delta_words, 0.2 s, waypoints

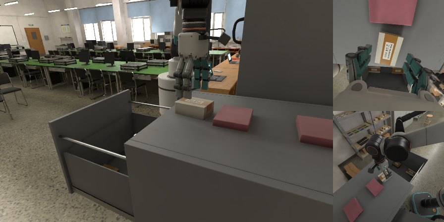R 74 163 557, 0 100 0, -60 0 -80, 93. Camera 569, -1 38 92, 100 3 0

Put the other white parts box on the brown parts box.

R right 6 near 1 ccw 1
